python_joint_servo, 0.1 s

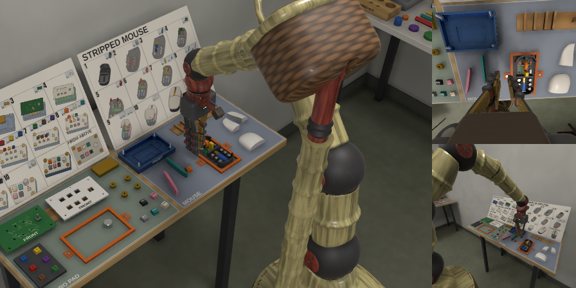R joints 1 10 25 93 -1 52 -11, 590 -16 73, 0 -1 -100, 18 -98 1, 18. Torso joints 46. Base. Camera -541 790 1327, 59 -46 -67, -57 -82 6
arm.servo_j([0.026, 0.182, 0.438, 1.616, -0.012, 0.900, -0.194])
arm.gripper.move(0.018)
torso.move(0.046)
base.move(0.000, 0.000, 0.000)

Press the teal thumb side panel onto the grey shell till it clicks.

arm.servo_j([-0.053, 0.174, 0.450, 1.632, -0.004, 0.878, -0.112])
